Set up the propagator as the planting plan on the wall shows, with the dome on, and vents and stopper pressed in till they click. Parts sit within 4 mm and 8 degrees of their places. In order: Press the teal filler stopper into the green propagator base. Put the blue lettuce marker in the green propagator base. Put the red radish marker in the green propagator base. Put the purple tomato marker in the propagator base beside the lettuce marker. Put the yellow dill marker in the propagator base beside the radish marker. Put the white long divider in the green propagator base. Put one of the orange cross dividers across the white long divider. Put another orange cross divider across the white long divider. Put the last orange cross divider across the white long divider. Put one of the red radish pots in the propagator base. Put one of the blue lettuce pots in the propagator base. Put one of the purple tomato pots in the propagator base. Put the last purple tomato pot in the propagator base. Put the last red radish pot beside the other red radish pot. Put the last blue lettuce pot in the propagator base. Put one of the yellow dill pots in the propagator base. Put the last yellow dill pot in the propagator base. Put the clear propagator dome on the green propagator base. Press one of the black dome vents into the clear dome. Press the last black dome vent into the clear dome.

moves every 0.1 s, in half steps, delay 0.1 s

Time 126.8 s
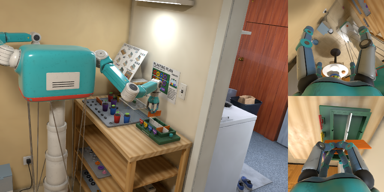C519 R537681692499600499599501483003t500492621i508500623m500508622r492500622e491628635 L311627721500600500585500552126t500573623i573500623m500427623r427500623e261577670

R525538476m502472477e492518510
R510518489m502472477
R502502500500500500500m502472477
R500498500m502472477
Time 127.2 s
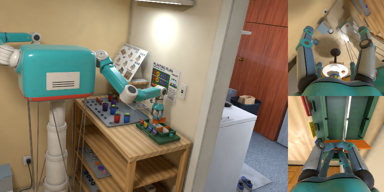C519 R544689685500600499598500480003t500492621i508500623m500508622r492500622e489632637 L311627721500600500585500552126t500573623i573500623m500427623r427500623e261577670

Rm502472477
R500498500501500498500m502472477
R498500500504498493500t501517488m502472477
R500504500506498492500t501517488m502472477
